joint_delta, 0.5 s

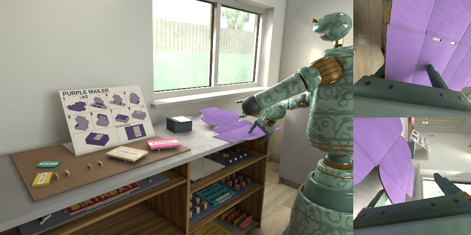R joints 47 21 -29 50 142 -62 -7, 663 -148 96, 51 86 -8, -20 20 96, 110. L joints 67 23 -104 114 50 -99 38, 418 46 -9, 54 -6 -84, 84 -9 54, 81. Torso joints 302. Base. Camera -157 1382 440, 66 -72 -23, -74 -68 1

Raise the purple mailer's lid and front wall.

R503486536473536418425492 L562485558411797547345490 B500500500
